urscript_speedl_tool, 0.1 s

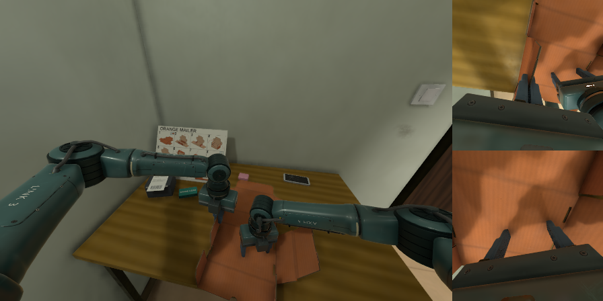R 101 557 287, -1 100 -1, 99 1 14, 75. L -26 445 331, -2 100 0, 96 2 -28, 2. Base. Head 11 29. Camera 573, 0 49 87, 100 0 0

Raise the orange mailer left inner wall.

speedl(in_tool([0.000, 0.000, 0.000, 0.00, 0.00, 0.00]), a=5) # right
rq_move(81) # right
speedl(in_tool([0.000, -0.160, -0.005, -0.50, -0.01, 0.02]), a=5) # left
rq_move(255) # left
set_base([0.000, 0.000, 0.00])
set_head([0.00, 0.00])
